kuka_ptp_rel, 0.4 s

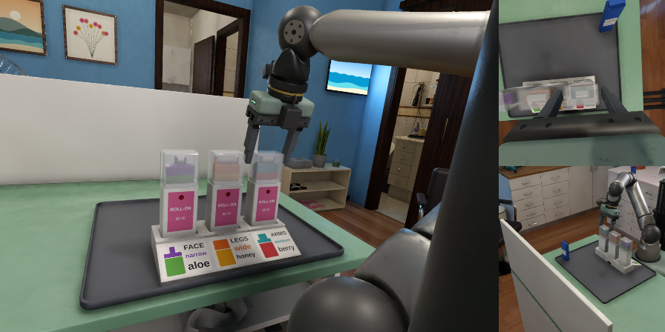R joints -62 -50 -46 124 -44 81 -142, 331 -137 183, 30 -7 -95, -21 -98 0, 74. Torso joints 317. Base. Camera -59 220 277, 76 -61 -22, -61 -79 9

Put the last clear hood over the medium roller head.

PTP_REL {A1 0.49, A2 0.58, A3 5.06, A4 -6.43, A5 3.10, A6 7.17, A7 -1.41}
